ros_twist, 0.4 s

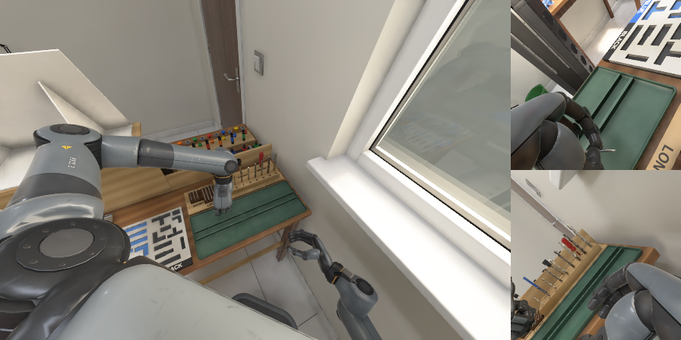R 364 -19 57, -9 98 -17, 99 6 -16, 30, tips 17 23 123, 26 70 125, 6 70 124, -15 70 121. L 409 274 45, 14 8 -99, 91 37 16, 0, tips 17 -39 107, 24 -51 109, 6 -45 65, -13 -42 58. Base. Head 20 48. Camera 124 27 665, 63 23 -74, 34 -94 0

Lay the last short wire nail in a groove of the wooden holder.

right_twist: {linear: {x: 0.000, y: 0.000, z: 0.000}, angular: {x: 0.00, y: 0.00, z: 0.00}}
right_gripper: {position: 0.031}
right_thumb: {thumb_x: 0.000, thumb_y: 0.000, thumb_z: 0.000}
right_index: {index_x: 0.000, index_y: 0.000, index_z: 0.000}
right_middle: {middle_x: 0.000, middle_y: 0.000, middle_z: 0.000}
right_ring: {ring_x: 0.000, ring_y: 0.000, ring_z: 0.000}
left_twist: {linear: {x: 0.018, y: 0.038, z: 0.036}, angular: {x: 0.01, y: -0.35, z: 1.13}}
left_gripper: {position: 0.000}
left_thumb: {thumb_x: 0.000, thumb_y: 0.000, thumb_z: 0.000}
left_index: {index_x: 0.000, index_y: 0.000, index_z: 0.000}
left_middle: {middle_x: 0.000, middle_y: 0.000, middle_z: 0.000}
left_ring: {ring_x: 0.000, ring_y: 0.000, ring_z: 0.000}
cmd_vel: {linear: {x: 0.000, y: 0.000}, angular: {z: 0.000}}
head: {pan: 0.00, tilt: 0.00}
